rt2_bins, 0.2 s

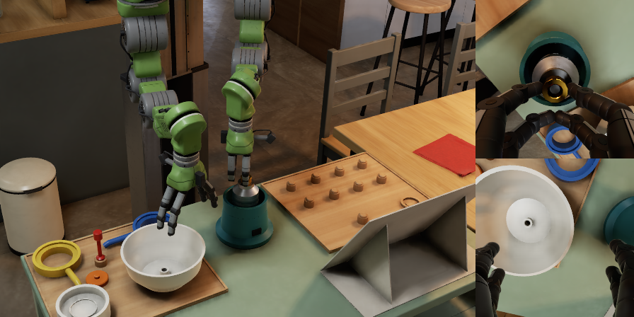R 493 -369 183, 0 0 -100, -14 99 0, 126, tips 18 -74 147, 18 74 147, -18 74 147, -18 -74 147. L 448 -168 183, 0 0 -100, 71 -70 0, 25, tips 18 20 147, 18 -21 147, -18 -6 142, -18 7 142. Base. Camera 1540 -1131 1144, -64 56 -53, 65 76 2

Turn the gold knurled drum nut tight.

0 128 128 128 128 128 128 0 128 128 128 128 128 128 128 128 128 128 128 128 125 134 128 128 128 40 235 128 128 128 128 128 128 128 128 128 128 128 128 128 128 128
